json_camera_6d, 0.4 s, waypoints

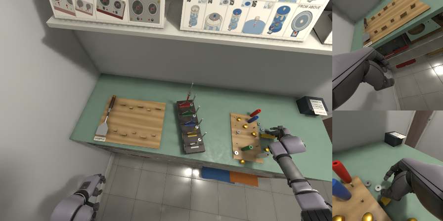R 665 131 821, -18 3 98, 95 -25 18, 15, tips 15 26 124, 22 67 126, 5 44 74, -11 40 66, -27 38 60. L -339 398 672, 3 62 79, 7 78 -62, 26, tips 15 -26 124, 22 -68 126, 5 -68 126, -11 -40 66, -27 -38 59. Base. Camera 851, 0 -44 -90
{"right": {"position": [0.665, 0.131, 0.821], "rotation": [-0.247, -0.969, -0.015, 0.952, -0.245, 0.183], "gripper": 0.015, "thumb": [0.015, 0.026, 0.124], "index": [0.022, 0.067, 0.126], "middle": [0.005, 0.044, 0.074], "ring": [-0.011, 0.040, 0.066], "little": [-0.027, 0.038, 0.060]}, "left": {"position": [-0.339, 0.398, 0.672], "rotation": [0.997, -0.071, 0.021, 0.068, 0.784, -0.616], "gripper": 0.026, "thumb": [0.015, -0.026, 0.124], "index": [0.022, -0.068, 0.126], "middle": [0.005, -0.068, 0.126], "ring": [-0.011, -0.040, 0.066], "little": [-0.027, -0.038, 0.059]}, "base": [0.000, 0.000, 0.000]}

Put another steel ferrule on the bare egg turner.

{"right": {"position": [0.657, 0.132, 0.867], "rotation": [-0.247, -0.969, -0.006, 0.952, -0.244, 0.184], "gripper": 0.015, "thumb": [0.016, 0.026, 0.124], "index": [0.022, 0.067, 0.126], "middle": [0.005, 0.044, 0.075], "ring": [-0.011, 0.040, 0.066], "little": [-0.027, 0.038, 0.060]}, "left": {"position": [-0.339, 0.398, 0.672], "rotation": [0.997, -0.070, 0.020, 0.068, 0.784, -0.616], "gripper": 0.027, "thumb": [0.015, -0.026, 0.124], "index": [0.023, -0.068, 0.126], "middle": [0.005, -0.068, 0.126], "ring": [-0.012, -0.040, 0.065], "little": [-0.027, -0.038, 0.059]}, "base": [0.000, 0.000, 0.000]}
